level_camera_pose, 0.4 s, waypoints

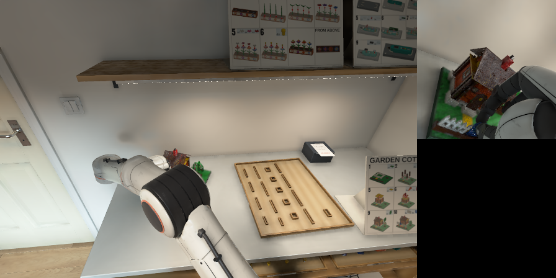R -202 645 642, 29 95 14, 57 -29 76, 0, tips 25 71 172, 32 88 176, 8 52 102, -13 47 96, -28 49 86. Base. Camera 704, 0 54 84, 100 0 0
R450661410529595514557471576000t500500500i500500500m500500500r500500500l500500500 B500500500

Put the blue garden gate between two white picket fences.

R449662410524596516559472576000t502511496i499490497m500499500l501500500
